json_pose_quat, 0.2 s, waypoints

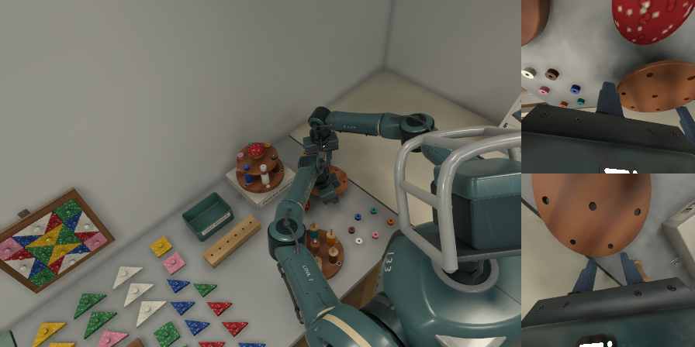R 614 -258 32, -1 -1 -100, 50 87 -1, 44. L 467 -175 36, -18 -32 -93, 87 -49 0, 0. Base. Camera -31 387 1089, 55 -33 -77, -63 -77 -12
{"right": {"position": [0.614, -0.258, 0.032], "rotation": [0.002, -0.257, -0.966, 0.004], "gripper": 0.044}, "left": {"position": [0.467, -0.175, 0.036], "rotation": [0.094, 0.850, 0.494, -0.159], "gripper": 0.000}, "base": [0.000, 0.000, 0.000]}

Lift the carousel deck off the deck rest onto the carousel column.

{"right": {"position": [0.610, -0.255, 0.028], "rotation": [0.001, -0.257, -0.966, 0.004]}, "left": {"position": [0.471, -0.176, 0.027]}}
